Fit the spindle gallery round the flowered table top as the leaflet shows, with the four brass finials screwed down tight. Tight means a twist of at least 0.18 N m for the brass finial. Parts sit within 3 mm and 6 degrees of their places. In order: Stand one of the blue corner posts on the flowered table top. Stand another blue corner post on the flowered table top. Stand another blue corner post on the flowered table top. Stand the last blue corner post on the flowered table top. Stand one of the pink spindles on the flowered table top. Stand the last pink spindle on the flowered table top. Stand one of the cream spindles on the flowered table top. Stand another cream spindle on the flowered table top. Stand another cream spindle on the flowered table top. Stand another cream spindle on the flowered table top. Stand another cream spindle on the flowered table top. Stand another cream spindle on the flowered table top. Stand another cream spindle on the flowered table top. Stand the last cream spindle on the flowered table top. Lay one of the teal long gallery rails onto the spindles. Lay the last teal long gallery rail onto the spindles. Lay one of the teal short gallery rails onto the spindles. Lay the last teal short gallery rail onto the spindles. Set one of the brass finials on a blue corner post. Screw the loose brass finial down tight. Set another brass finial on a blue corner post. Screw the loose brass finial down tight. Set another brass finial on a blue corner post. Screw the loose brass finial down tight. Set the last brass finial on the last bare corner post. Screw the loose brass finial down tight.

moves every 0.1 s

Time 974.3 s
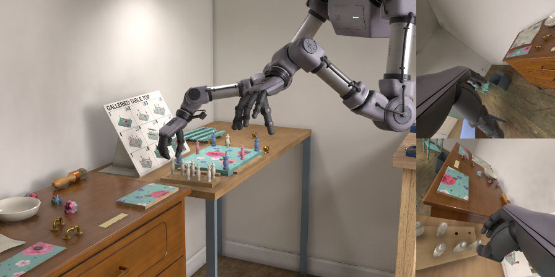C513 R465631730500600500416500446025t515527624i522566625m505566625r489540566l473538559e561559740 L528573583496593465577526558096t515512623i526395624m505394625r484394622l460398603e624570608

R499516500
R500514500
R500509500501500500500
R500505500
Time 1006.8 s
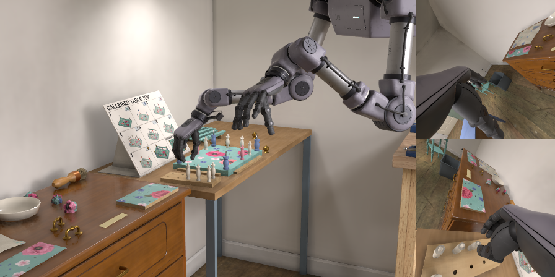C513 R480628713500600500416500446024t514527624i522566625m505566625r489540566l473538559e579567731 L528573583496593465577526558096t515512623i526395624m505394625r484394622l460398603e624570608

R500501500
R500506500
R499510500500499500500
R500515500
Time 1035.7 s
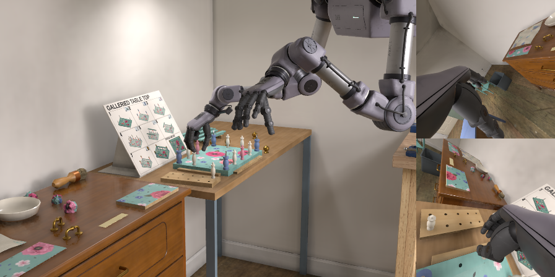C513 R490627741499600496408497461025t515527624i522566626m505566625r489540566l473538559e592567756 L528573583496593465577526558096t515512623i526395624m505394625r484394622l460398603e624570608

R521496454501500499500
R520498455502500499500
R519500458
R517503464
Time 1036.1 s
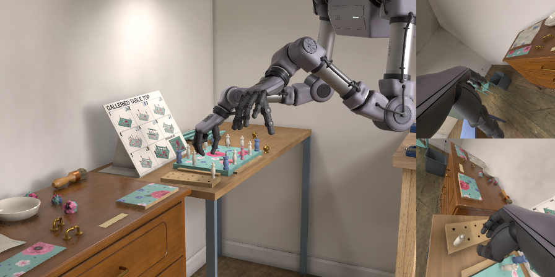C513 R497626725499600498408499461025t515527624i522566626m505566625r489540566l473538559e600571739 L528573583496593465577526558096t515512623i526395624m505394625r484394622l460398603e624570608

R512505475501500499500
R507506484
R503504493
hold
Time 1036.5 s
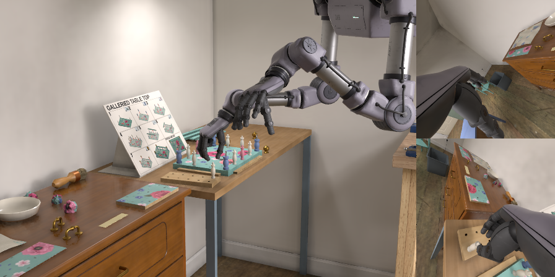C513 R502628715500600499408500462025t515527624i522566626m505566625r489540566l473538559e603571731 L528573583496593465577526558096t515512623i526395624m505394625r484394622l460398603e624570608

R500500500501500500500
hold
hold
R500506501
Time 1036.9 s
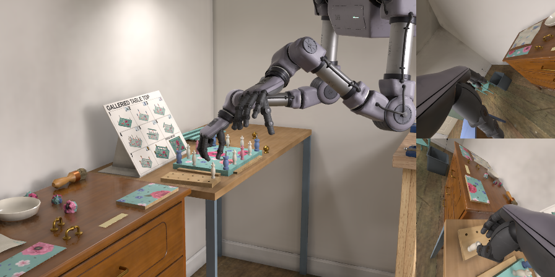C513 R502628715500600500408500462025t515527624i522566626m505566625r489540566l473538559e603571731 L528573583496593465577526558096t515512623i526395624m505394625r484394622l460398603e624570608

R500511501
R500516500
R500516500
R500514500
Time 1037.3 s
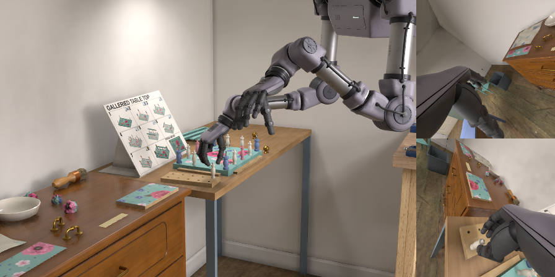C513 R502633716500600500408500461025t515527624i522566626m505566625r489540566l473538559e603571731 L528573583496593465577526558096t515512623i526395624m505394625r484394622l460398603e624570608

R500510500
R500505500
hold
hold
R500500500500499500500t500501500i500497500m500498500
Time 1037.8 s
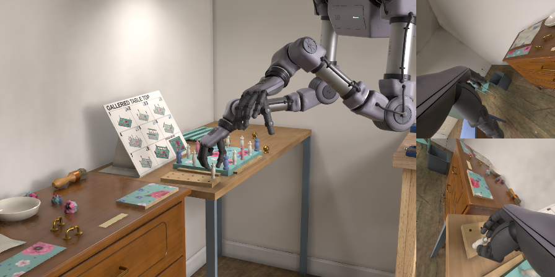C513 R502636716500600500408500461025t515527624i522566626m505566625r489540566l473538559e602571731 L528573583496593465577526558096t515512623i526395624m505394625r484394622l460398603e624570608

Rt500504500i499494500m500495500
Rm500495500
Rt500504501i499494500m500494500
Rt500504501i499494500m500494500
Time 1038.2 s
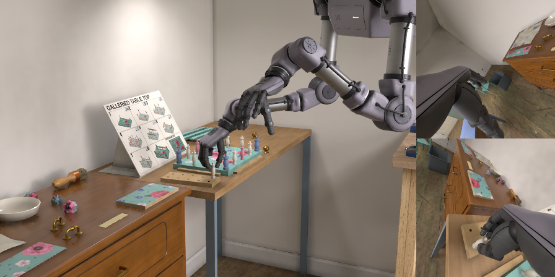C513 R502636716500600500408500461015t515531624i522560626m505561626r489540566l473538559e602571731 L528573583496593465577526558096t515512623i526395624m505394625r484394622l460398603e624570608

Rt500505500i499494500m500494500
Rt500507499i499493499m500494499
Rt500504499i500497499m500499499
Rt501509497i500496498m500498498r500500499
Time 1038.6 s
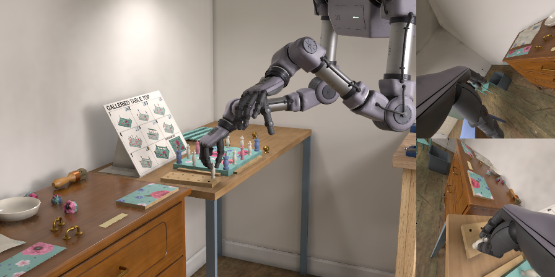C513 R502636716500600500408500461009t514532625i521556626m505556626r489540566l473538559e602571731 L528573583496593465577526558096t515512623i526395624m505394625r484394622l460398603e624570608

Rt502514496i500495498m500496498r500500497l500500497
Rt502515495i499493497m500494497
Rt502513496i499492497r500500497
R500500500500501500500r500500497l500500498
